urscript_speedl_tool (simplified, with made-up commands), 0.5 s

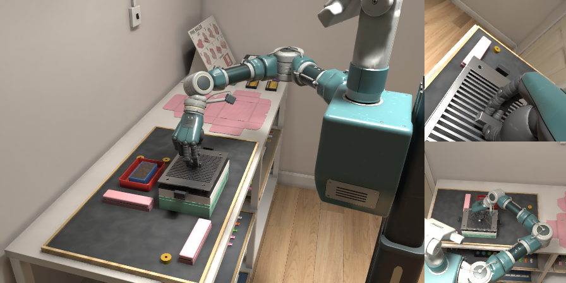R -41 615 1011, 5 100 1, -30 2 -95, 9, tips 15 31 124, 24 54 125, 7 55 125, -10 42 56, -22 41 51. Base. Camera 743, 1 48 88, 100 -2 0

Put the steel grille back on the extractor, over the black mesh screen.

speedl(in_tool([-0.001, 0.002, 0.016, 0.00, 0.00, 0.00]), a=5)
rq_move(255)
set_thumb([0.000, 0.000, 0.000])
set_index([0.000, 0.000, 0.000])
set_middle([0.000, 0.000, 0.000])
set_ring([0.000, 0.000, 0.000])
set_little([0.000, 0.000, 0.000])
set_base([0.000, 0.000, 0.000])
